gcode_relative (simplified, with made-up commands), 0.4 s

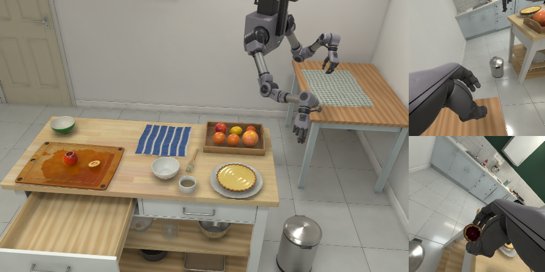R 586 -601 317, 0 -11 -99, 36 -93 10, 42, tips 16 17 124, 23 74 126, 5 73 125, -12 41 59, -27 39 54. L 396 238 359, -25 -13 -96, -77 63 12, 44, tips 15 -17 124, 23 -76 125, 5 -76 125, -11 -40 66, -27 -38 60. Base. Camera 1069 -2186 1452, -47 66 -58, 81 59 2

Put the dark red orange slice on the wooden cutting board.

T1 G91 G1 X0.0 Y0.0 Z0.0 A0.0 B0.0 C0.0 S27.0
T1 M100 (thumb) -1.6 0.0 -0.5
T2 G91 G1 X0.0 Y0.0 Z0.0 A0.0 B0.0 C0.0 S44.0
M100 (base) 4.0 -119.6 -14.5
